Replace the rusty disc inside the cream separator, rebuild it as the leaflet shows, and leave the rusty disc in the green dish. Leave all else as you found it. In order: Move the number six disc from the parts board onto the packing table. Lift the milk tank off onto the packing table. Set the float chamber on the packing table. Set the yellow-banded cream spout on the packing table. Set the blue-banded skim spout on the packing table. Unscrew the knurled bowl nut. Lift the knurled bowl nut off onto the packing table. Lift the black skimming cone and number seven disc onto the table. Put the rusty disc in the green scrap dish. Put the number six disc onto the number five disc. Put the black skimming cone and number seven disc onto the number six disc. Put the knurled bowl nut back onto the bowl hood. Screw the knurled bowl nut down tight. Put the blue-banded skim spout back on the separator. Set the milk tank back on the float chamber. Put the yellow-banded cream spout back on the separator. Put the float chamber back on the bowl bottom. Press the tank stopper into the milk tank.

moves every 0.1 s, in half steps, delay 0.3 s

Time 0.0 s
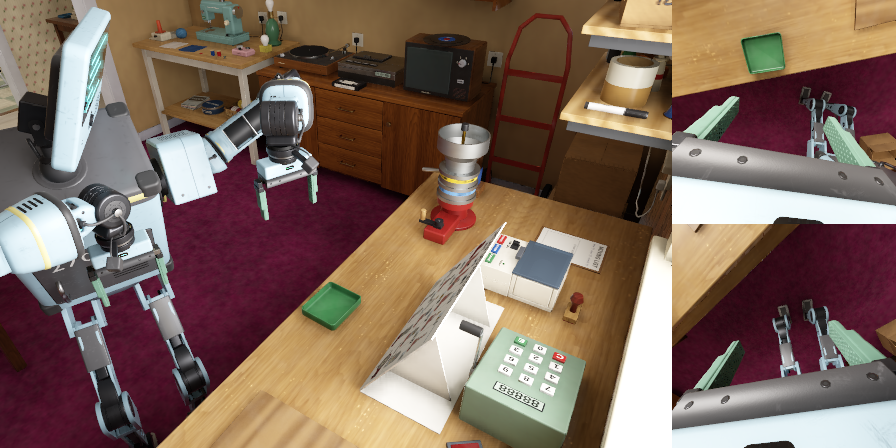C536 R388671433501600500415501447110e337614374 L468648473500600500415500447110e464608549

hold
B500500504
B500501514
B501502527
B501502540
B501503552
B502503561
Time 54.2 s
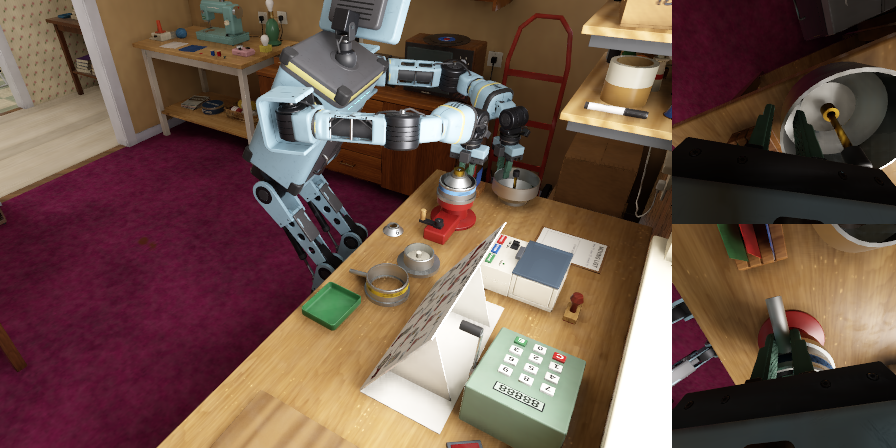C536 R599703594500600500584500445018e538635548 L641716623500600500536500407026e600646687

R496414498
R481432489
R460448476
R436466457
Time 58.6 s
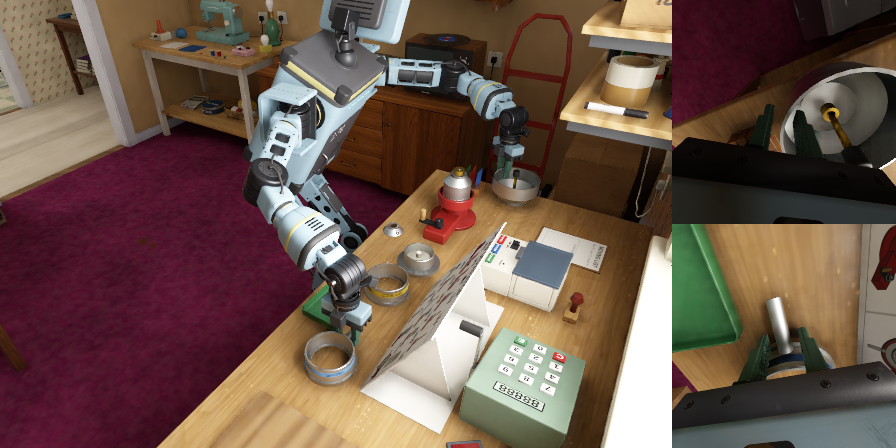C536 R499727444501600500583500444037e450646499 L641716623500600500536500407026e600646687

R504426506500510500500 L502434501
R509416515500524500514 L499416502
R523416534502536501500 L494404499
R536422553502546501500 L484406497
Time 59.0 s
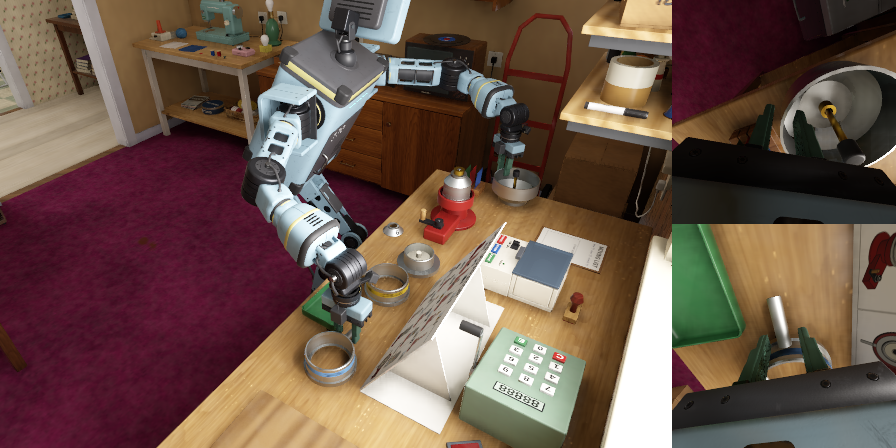C536 R500722444500600500583500444037e449645499 L641712623500600500535500407026e600644687

R547434568499550502500 L474418495
R553444575499552502500 L466436494499504497511
R555450580502552501500e505484498 L467456490493520486500e498470534
R556456583502552501500e515482496 L472470488483536473514e499476552
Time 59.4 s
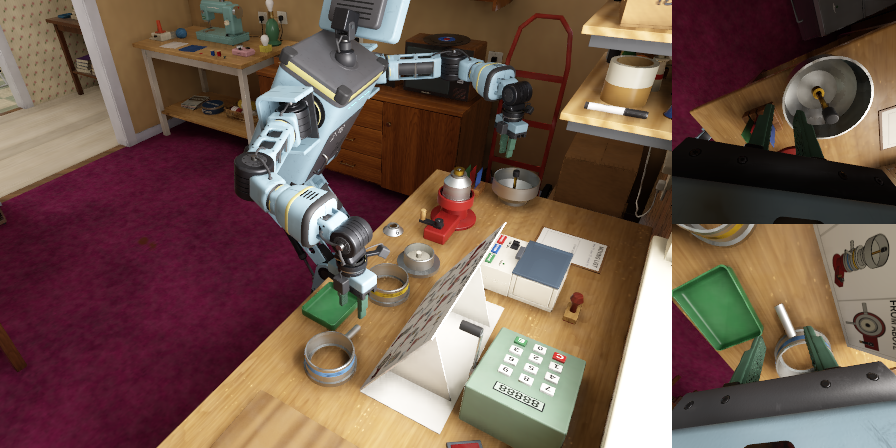C536 R504704451501600500566500425051e444641500 L639692623500600499536499407026e600636689

R557460585502552501500e521484496 L468478488478544469500
R559466586502552501500e527486498 L462482486478544469511
R560468584500550500500e535484495 L460484483479544467500
R559472586500550500500e541482496 L453490482479546467510
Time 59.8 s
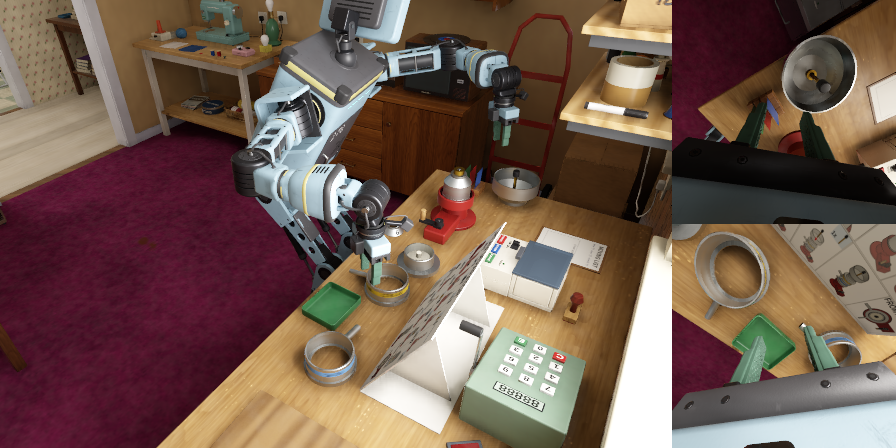C536 R516692469500600500533500406051e444638500 L632682620511599493521491403047e599629697

R559472586500552500500e543478497 L447492482477546466500
R559474586502552501500 L444496483477544468510
R561476587502552501500 L441498481478544469500
R560480589500552500500 L439500480479546467511
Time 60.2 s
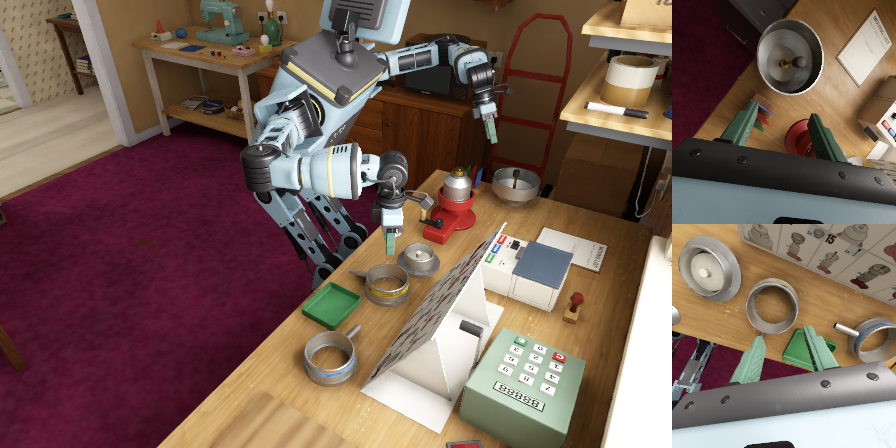C536 R528685488500600499496499400051e451635499 L623678617529591471483475405068e598630709

R560482589500552500500e567470507 L437498479477546466500
R561482587500552500500 L436496481477544468510
R561482587500552500500 L439498480479544467500
R560486589501552498500 L444502478479546467510e492528525
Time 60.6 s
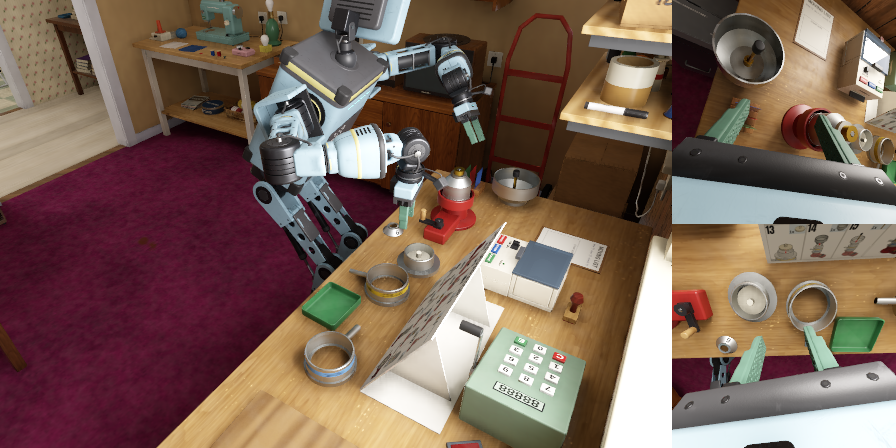C536 R541680507500600500458500409051e464630499 L611678613536576446446470421089e596634719

R562486588501552498500 L451504472479546467500e494530519
R562486588500552500500 L455508468478544469500e497536507
R562488588500550500500 L461518459481536474500e503540488
R560492589500550500500 L469526450485528480500
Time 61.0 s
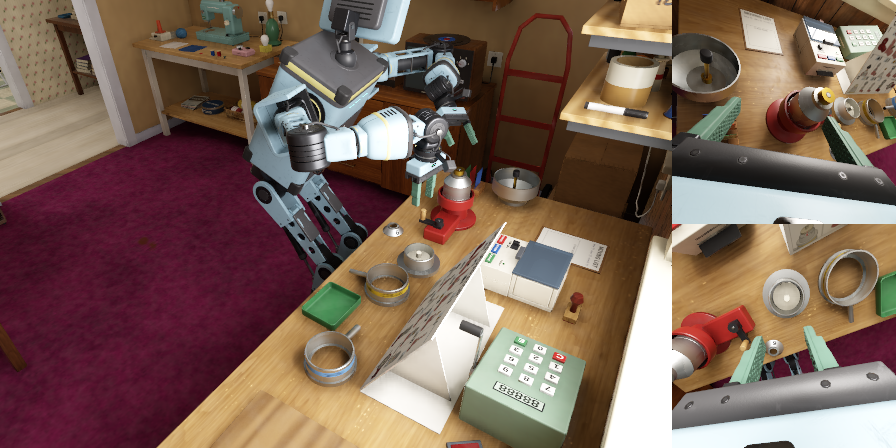C536 R554676526500600500426500432051e480624502 L598677608531557424417477450109e594640726

R560494589500552500500e579476549 L480534439487522484500
R562496590501552498500e577478555 L493538436491520485500
R562498588499552497500e576482561 L499532447492516488500
R560502589498550499500e574486567 L502522464495510491500
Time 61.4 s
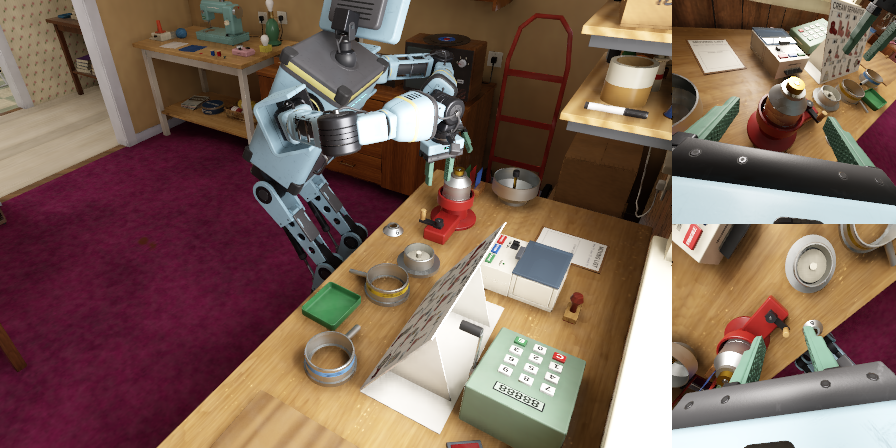C536 R567674546500600500406500465051e499619510 L589681599517541410403491477109e595649723

R559508586500550500500 L501510483497504497500
R555514580501548498500 L502502496
R540524559501536498500
R523524534501524498500
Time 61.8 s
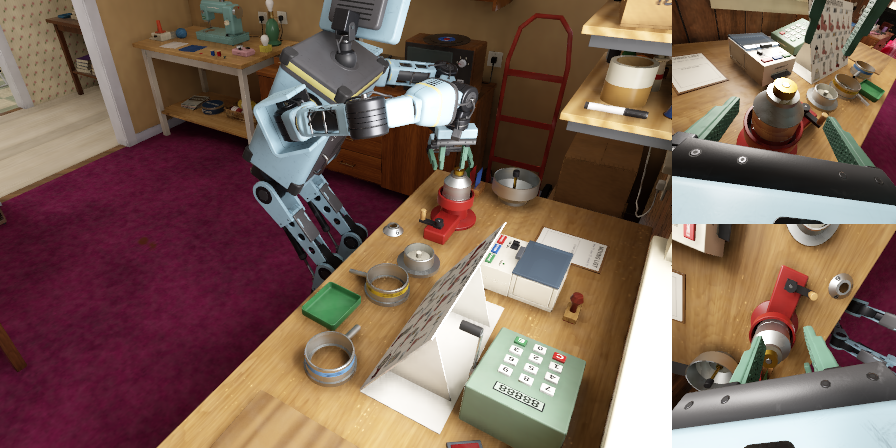C536 R580674566500600500400500503051e515615524 L588688588510534407401500489109e597656714

R510516513500512500500
R504506502
L500500500
hold
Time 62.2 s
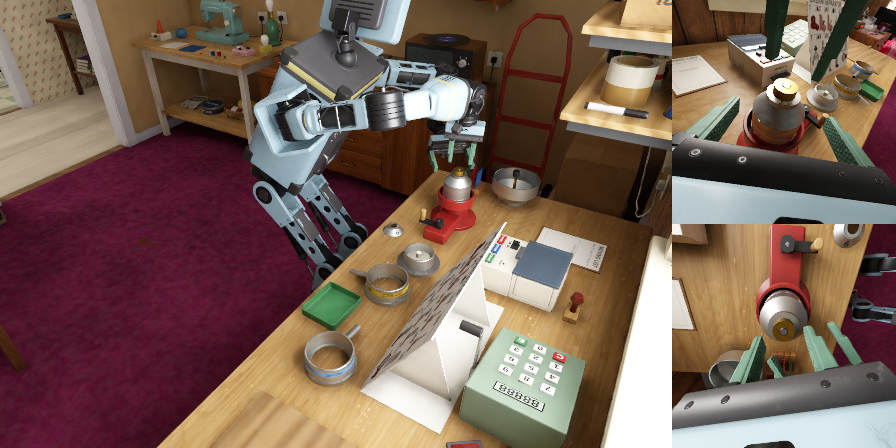C536 R589678579500600500405500530051e526616534 L588688587510534406401500490109e597657713

R500502500 L501502498
R498518499 L502512490
R497534501 L504526480
R497532501 L506538470
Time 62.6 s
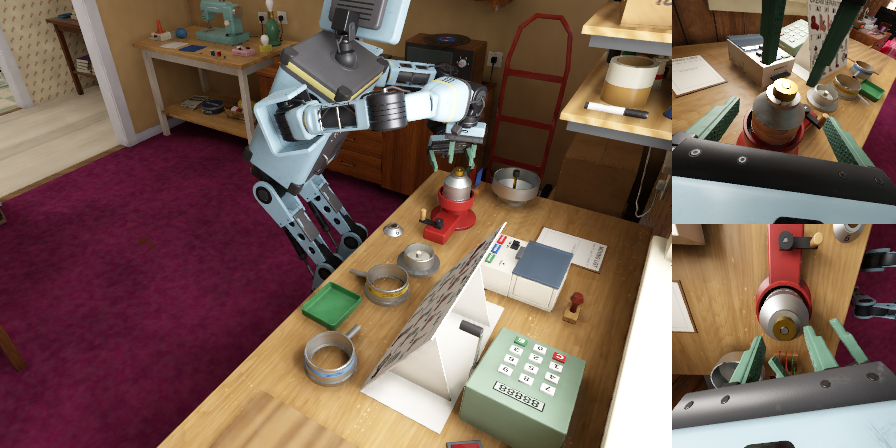C536 R590679579500600500405500532051e526617535 L588688587510534406401500490109e597657713

R500522500e500502500 L507542464
R500516500 L505538463
R500512500498500499470 L505532463
R500508500 L503522467
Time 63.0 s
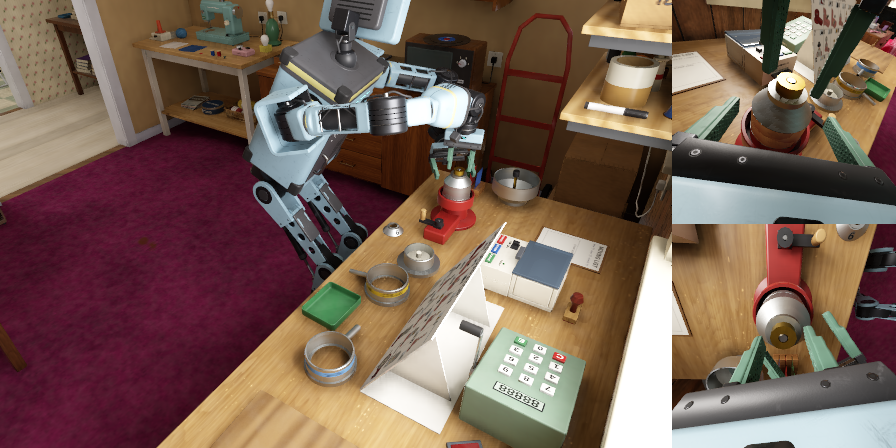C536 R589685580500600500405499532051e527619534 L590694582510534406401500490109e597661709

L503514473
L502508486
hold
hold
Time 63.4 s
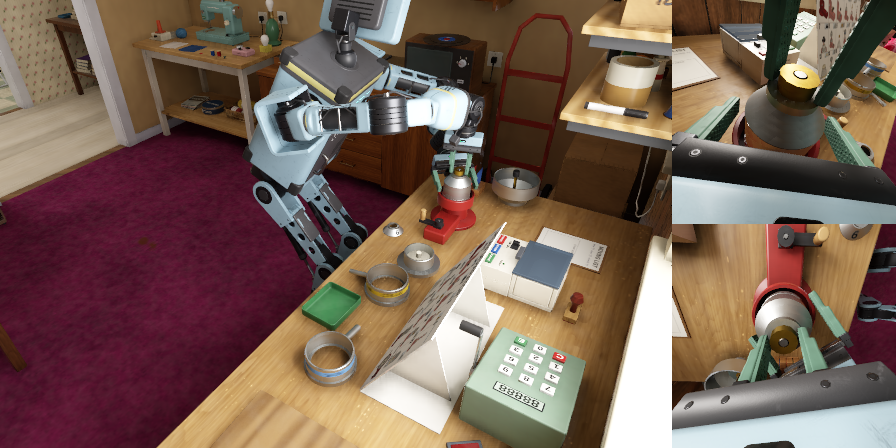C536 R589687580500600500405500532033e527620535 L591700575510534406401500490109e596667702

L500498500500500500461
hold
hold
hold
hold
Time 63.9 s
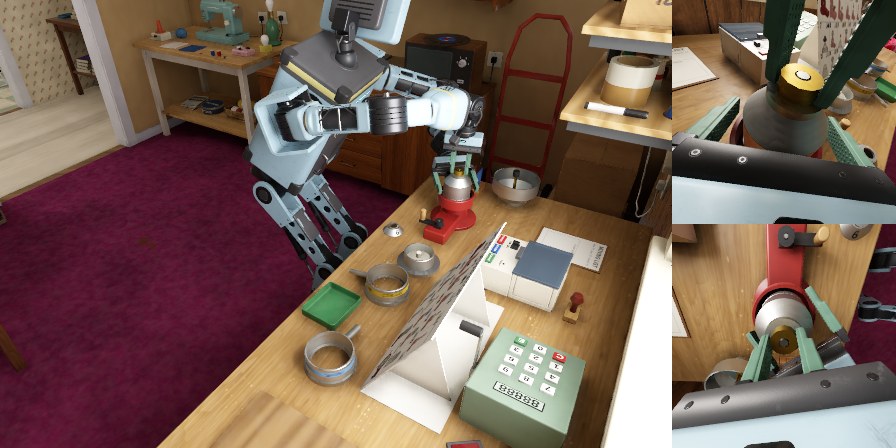C536 R589687580500600500405500532032e527620535 L591701573510534406401500490102e596668700

hold
L500504500
R500500500502494501500 L500508500
R500500500502456501500 L500510500
R500500500502416501500
R500500500500398500500e500510496
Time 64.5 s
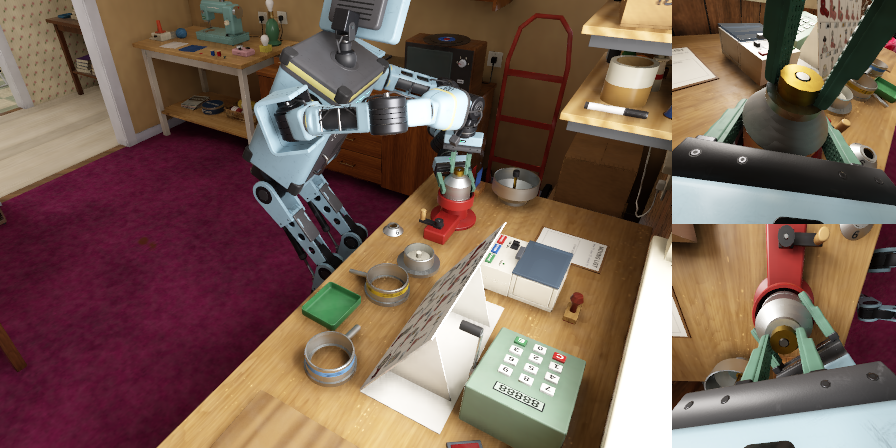C536 R589687580500600500405500532032e527620535 L591701573510534406401500490085e596668700

R500500500502394501500
R500500500502392501500
R500500500502392501500e502514496
R498500499502392501500
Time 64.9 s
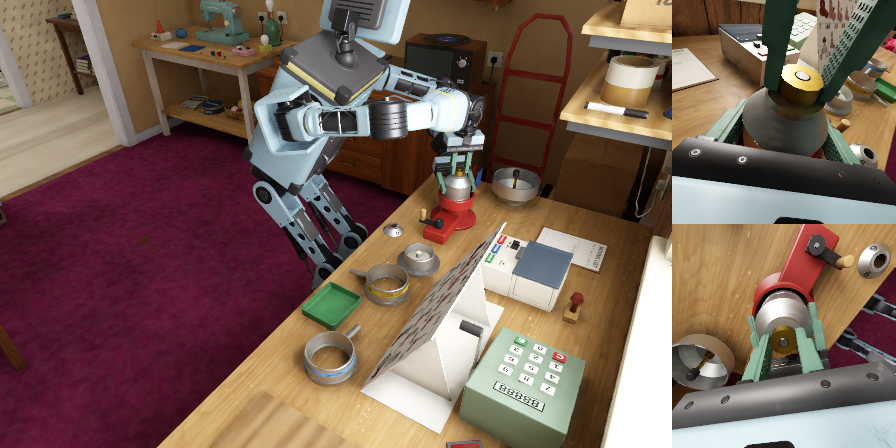C536 R589687580500600500402500480031e527622534 L591701573510533406401500490085e596668700

R500500500501394503500
R500500500499394502500e501510498
R498500499500392500500
R500500500501392503500e501504498
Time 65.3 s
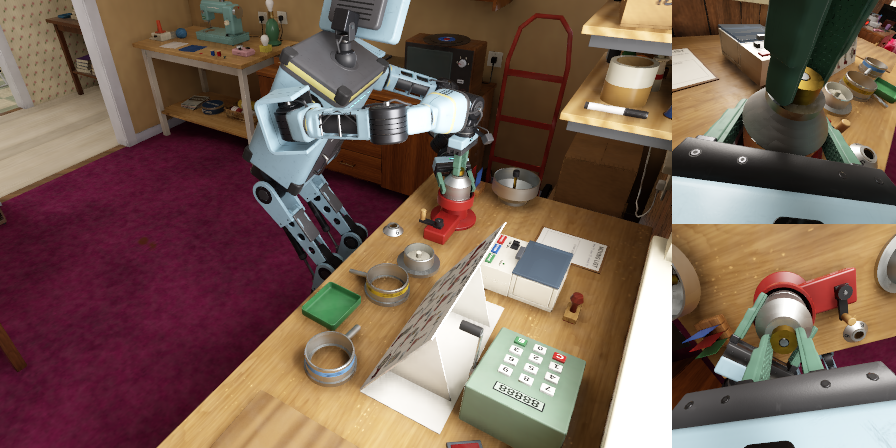C536 R589687580501600500447501415031e527625533 L591701573510533406401500490085e596668700

R500500500501394503500
R499500502499394502500
R498500499500392500500e501508498
R498500499502392501500
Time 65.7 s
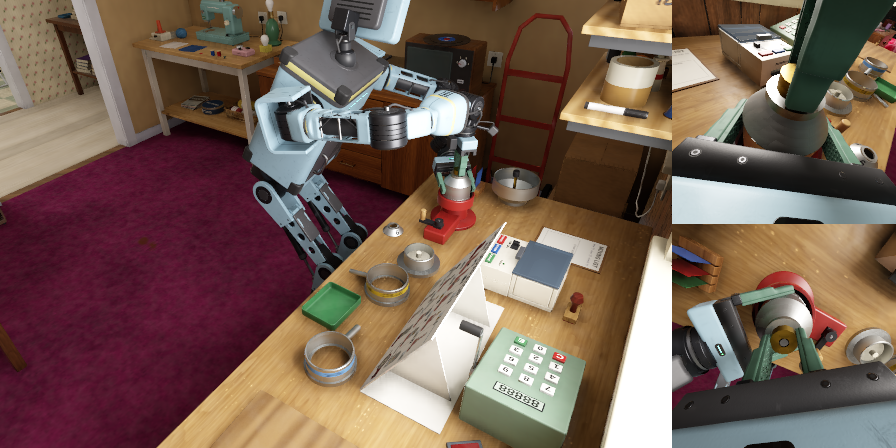C536 R589687579501600500524500403031e527627532 L591701573510533406401500490085e596668700

R500500500501392503500
R499500502499392502500e502508501
R499500502499394502500
R500500500501394503500e500504500
